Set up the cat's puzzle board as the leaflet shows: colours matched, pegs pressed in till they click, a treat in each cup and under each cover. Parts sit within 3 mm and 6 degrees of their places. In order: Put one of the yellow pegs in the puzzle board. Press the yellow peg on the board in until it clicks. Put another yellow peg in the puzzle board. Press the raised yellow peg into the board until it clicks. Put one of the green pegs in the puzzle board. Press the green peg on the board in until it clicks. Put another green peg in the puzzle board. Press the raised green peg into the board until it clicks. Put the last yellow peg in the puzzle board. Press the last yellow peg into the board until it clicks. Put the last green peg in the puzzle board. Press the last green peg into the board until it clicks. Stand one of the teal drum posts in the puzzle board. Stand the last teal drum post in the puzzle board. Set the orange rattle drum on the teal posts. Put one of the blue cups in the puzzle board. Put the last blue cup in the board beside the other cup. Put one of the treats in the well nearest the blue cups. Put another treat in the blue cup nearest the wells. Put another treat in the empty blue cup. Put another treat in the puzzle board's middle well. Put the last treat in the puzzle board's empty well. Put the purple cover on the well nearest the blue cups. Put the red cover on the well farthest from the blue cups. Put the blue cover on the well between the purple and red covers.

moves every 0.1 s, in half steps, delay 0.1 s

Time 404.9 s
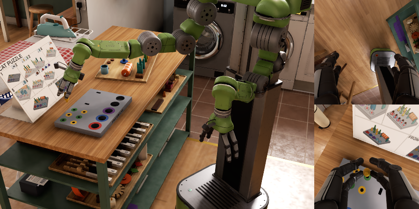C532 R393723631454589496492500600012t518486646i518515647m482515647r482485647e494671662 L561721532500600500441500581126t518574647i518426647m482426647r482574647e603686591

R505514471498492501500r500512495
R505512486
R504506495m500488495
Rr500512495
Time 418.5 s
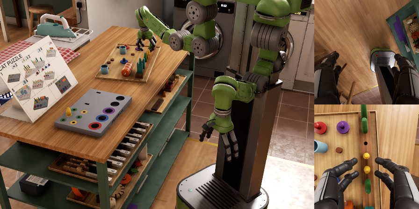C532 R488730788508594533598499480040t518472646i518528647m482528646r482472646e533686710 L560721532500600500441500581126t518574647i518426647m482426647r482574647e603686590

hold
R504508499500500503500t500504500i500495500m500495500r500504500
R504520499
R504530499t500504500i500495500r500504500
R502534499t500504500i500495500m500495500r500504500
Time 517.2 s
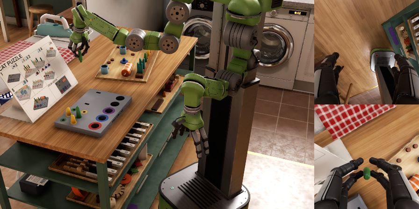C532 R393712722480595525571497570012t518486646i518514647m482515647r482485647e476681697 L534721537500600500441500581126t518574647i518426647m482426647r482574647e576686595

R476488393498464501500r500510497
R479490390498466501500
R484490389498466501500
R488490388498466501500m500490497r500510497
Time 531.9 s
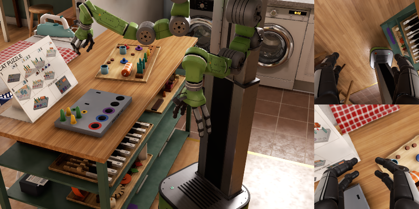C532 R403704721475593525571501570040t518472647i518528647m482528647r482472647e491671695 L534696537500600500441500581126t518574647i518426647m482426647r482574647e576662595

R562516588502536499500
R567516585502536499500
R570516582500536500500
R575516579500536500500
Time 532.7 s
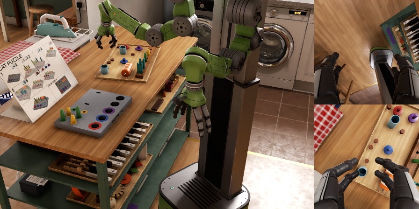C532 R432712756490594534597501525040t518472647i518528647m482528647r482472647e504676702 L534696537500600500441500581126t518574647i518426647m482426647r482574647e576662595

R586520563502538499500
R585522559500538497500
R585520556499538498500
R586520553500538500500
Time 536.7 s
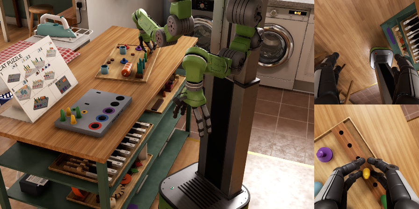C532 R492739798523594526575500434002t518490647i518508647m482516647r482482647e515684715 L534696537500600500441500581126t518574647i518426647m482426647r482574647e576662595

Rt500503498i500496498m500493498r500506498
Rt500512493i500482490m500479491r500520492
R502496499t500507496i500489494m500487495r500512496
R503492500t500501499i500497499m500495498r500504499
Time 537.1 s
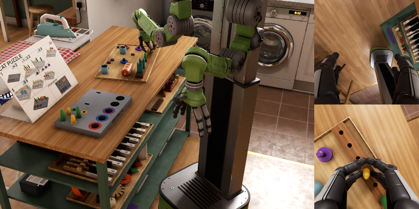C532 R492739798523594526575500434000t518493646i518505646m482514647r482483646e515684715 L534696537500600500441500581126t518574647i518426647m482426647r482574647e576662595

R501486502r500504499
R501478502i500498499
R502472499
R502470499
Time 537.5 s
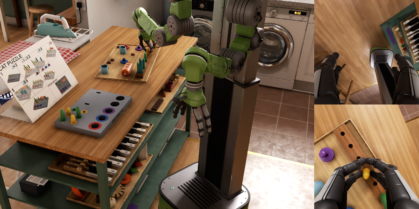C532 R492736798522594526575500434000t518492646i518505646m482515646r482483646e515683715 L534696537500600500441500581126t518574647i518426647m482426647r482574647e576662595

R502476499
hold
R503496500
hold
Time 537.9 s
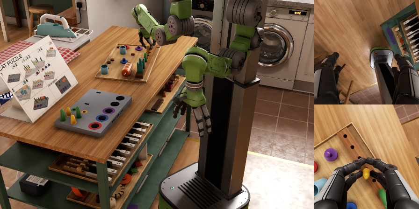C532 R492732798522594526575500434000t518492646i518506646m482515646r482483646e515682715 L534696537500600500441500581126t518574647i518426647m482426647r482574647e576662595

hold
hold
R499496498
R488486491500498500500i500498499
R475474484500494500500t500498500i500503500m500497499r500504499
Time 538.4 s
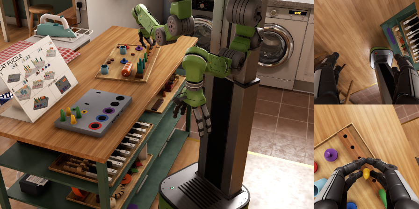C532 R492731798523594526575500434000t518492646i518506646m482515646r482483646e515682715 L534696537500600500441500581126t518574647i518426647m482426647r482574647e576662595

R454470472500490500500t500495501i500507501m500499500r500503500
R434474460500486500500t500494501i500508501
R417480447500484500500r500504500
R411484439499482498500r500505499
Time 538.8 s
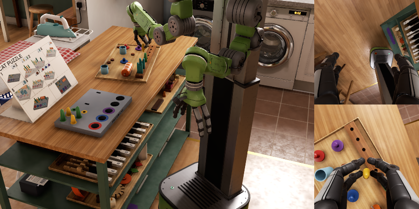C532 R482726793521594527579500439006t518488647i518511647m482516647r482483647e512680713 L534696537500600500441500581126t518574647i518426647m482426647r482574647e576662595

R410488435497482500500
R411490432498482501500m500497499r500505499
R414492430498482501500m500496499r500505499
R416494426498480501500r500505499
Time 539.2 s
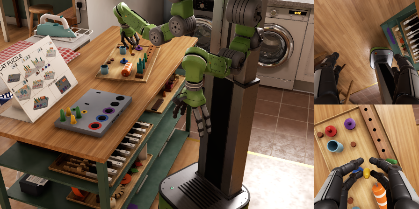C532 R463724780518594530586499450012t518486647i518514647m482516647r482484647e507679710 L534696537500600500441500581126t518574647i518426647m482426647r482574647e576662595

R420494420498482501500m500495499r500506499
R423496418500482503500r500506498
R426496416500482503500m500494498
R431498412498482501500
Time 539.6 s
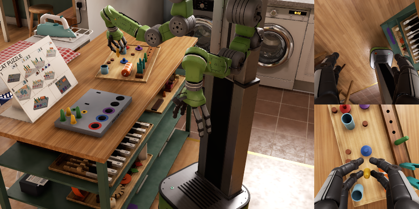C532 R445723763514594532592499462012t518486647i518514647m482517648r482485648e502678705 L534696537500600500441500581126t518574647i518426647m482426647r482574647e576662595

R434498410498482501500m500493498
R437498407498482501500m500493497r500506497
R442498404498482501500m500492497
R445498401498482501500r500507497
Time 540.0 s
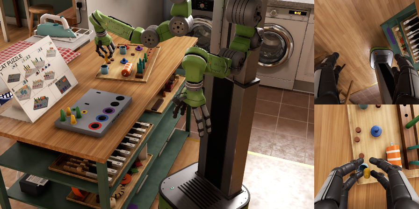C532 R430723744510594533597499474012t518486647i518514647m482516647r482485647e496677700 L534696537500600500441500581126t518574647i518426647m482426647r482574647e576662595

R453500398498482501500m500492497
R457500397498482501500
R461502396498482501500m500491497r500508497
R465500394498482501500
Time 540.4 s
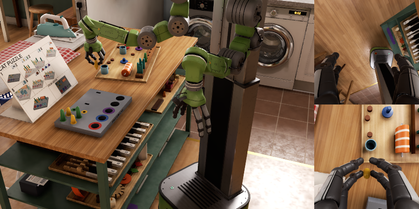C532 R417723720504594534599499489012t518486647i518514647m482516647r482484647e490676692 L534696537500600500441500581126t518574647i518426647m482426647r482574647e576662595

R472502391498482501500
R477502390498484501500m500491497r500509497
R481502389498484501500m500490497
R485502388498484501500
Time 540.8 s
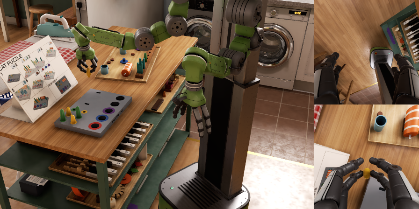C532 R411724700501594535600499500012t518486647i518514647m482516647r482485647e487675686 L534696537500600500441500581126t518574647i518426647m482426647r482574647e576662595

R493504388498484501500
R497504387498484501500m500490496r500510497
R503504388498482501500m500489496
R507506387498482501500
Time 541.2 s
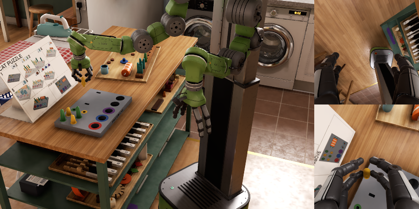C532 R408725676496594534599500512012t518486647i518514647m482515647r482484647e484674676 L534697537500600500441500581126t518574647i518426647m482426647r482574647e576662595

R514508386498484501500m500489496r500511496
R518508388497486500500
R521510401499486498500
R520510414498488501500
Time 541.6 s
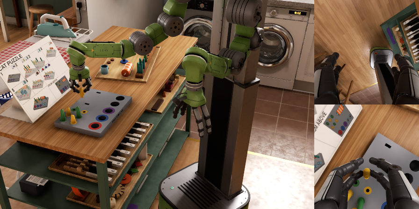C532 R410727652492594534597500523012t518486647i518514647m482515647r482484647e484672666 L534697536500600500441500581126t518574647i518426647m482426647r482574647e576662595

R520512434498490501500m500488496r500512496
R515512451498492501500m500488496 L502498503
R511512469m500488495r500512495
R508510484497498500500
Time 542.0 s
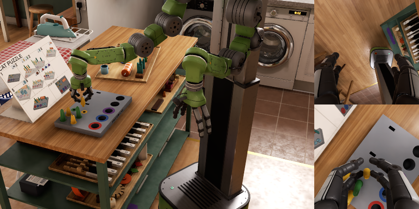C532 R414729636490594533595500531012t518486647i518514647m482515647r482485647e484671659 L534697536500600500441500581126t518574647i518426647m482426647r482574647e576662595

R505506496m500487495r500513495
Rm500487495
R501500502
hold
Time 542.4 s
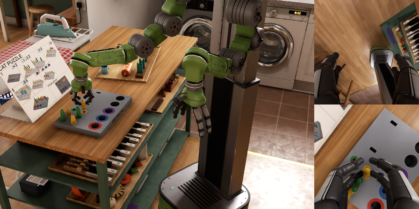C532 R414731634489594532595500531012t518486647i518514647m482515647r482485647e484672658 L534696537500600500441500581126t518574647i518426647m482426647r482574647e576662595

R501498502
Rr500514495
Rm500486494
hold
R502498503
R501498504
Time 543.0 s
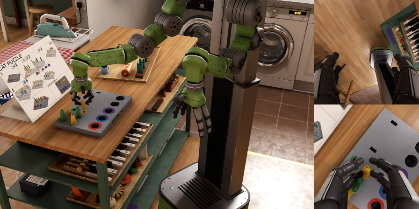C532 R414731634490594532595500531012t518486647i518514647m482515647r482485647e484672658 L534696536500600500441500581126t518574647i518426647m482426647r482574647e576662595

Rm500486494r500515494
hold
hold
R504506502500500503500
R504514502m500485494r500516494
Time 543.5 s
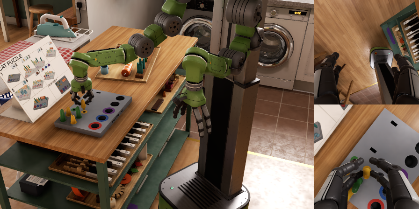C532 R414731634489594532595500531012t518486647i518514647m482515647r482485647e484672659 L534696537500600500441500581126t518574647i518426647m482426647r482574647e576662595

R503516500500500503500
R500510500
R501510502
R501510502
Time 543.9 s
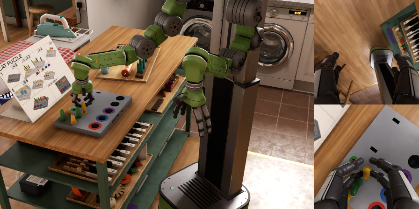C532 R414734634488594532595502531012t518486647i518514647m482515647r482485647e485673659 L534696537500600500441500581126t518574647i518426647m482426647r482574647e576662595

R502512503
R502512503r500517493
R502512503
R502514503m500484494
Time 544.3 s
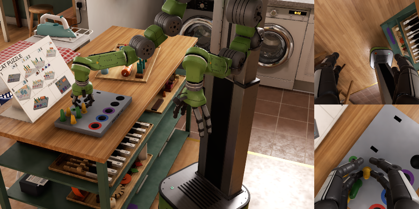C532 R414736634488594532595502531012t518486647i518514647m482515647r482485647e485674659 L534696537500600500441500581126t518574647i518426647m482426647r482574647e576662595

Rr500517493
Rr500517493
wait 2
R502504503t500494500i500505500m500489495r500512495
R502502503t500489500i500511500m500496496r500505496
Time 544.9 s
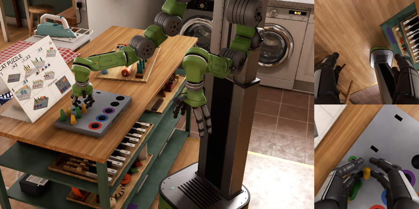C532 R414737634488594531595502531012t518486647i518514647m482515647r482485646e485674659 L534697537500600500441500581126t518574647i518426647m482426647r482574647e576662595

R502500503t500489500m500498496r500502496
R502494503m500500496r500501496
R503482500m500501498r500499498
R503468500m500503499r500498499
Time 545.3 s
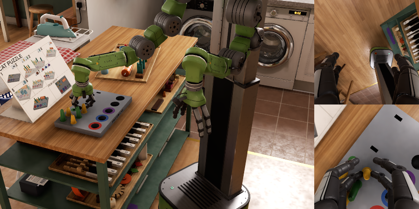C532 R414737634488594532595501531033t518475647i518524647m482516644r482484644e485674659 L534697536500600500441500581126t518574647i518426647m482426647r482574647e576662595

R501458502m500504501r500495501
R502458503m500507503r500492503
R501472502m500507503r500492503
hold
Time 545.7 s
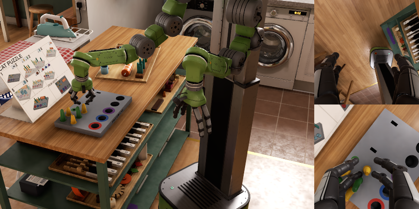C532 R414730634487594532595502531035t518474647i518525647m482520644r482480644e485672659 L534696537500600500441500581126t518574647i518426647m482426647r482574647e576662595

Rm500503501r500497501
hold
Rt500504500i500496500m500498501r500502501
Rt500506500i500494500m500496501r500504501
